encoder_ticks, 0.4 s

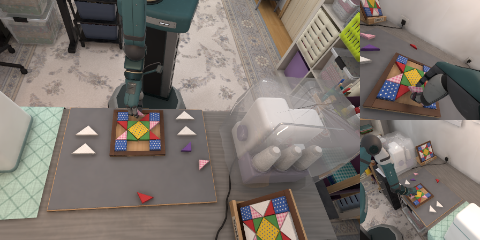R joints -11 43 135 -36 16, 478 106 67, 1 18 -98, 100 -3 0, 8, tips 15 30 125, 16 61 126, 6 44 70. Torso joints 642. Base. Camera 937 280 782, -56 -1 -83, -23 96 14
1922,2532,3586,1639,2235,8,15,30,125,16,61,126,6,44,70,642,0,0,2048

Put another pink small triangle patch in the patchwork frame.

1937,2553,3599,1606,2234,0,16,35,124,17,56,125,6,44,70,642,0,0,2048
